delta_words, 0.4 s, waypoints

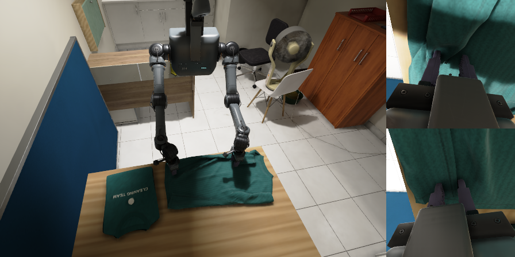R -117 1039 574, 0 100 0, 44 0 -90, 28. L 277 1037 638, 0 100 0, 19 0 -98, 38. Base. Camera 1838, 1 75 67, 100 -1 0

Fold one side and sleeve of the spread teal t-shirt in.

R left 2 down 1 away 4 tipaway 0 close 5 L left 1 down 1 away 5 tipaway 0 close 13 B500500500
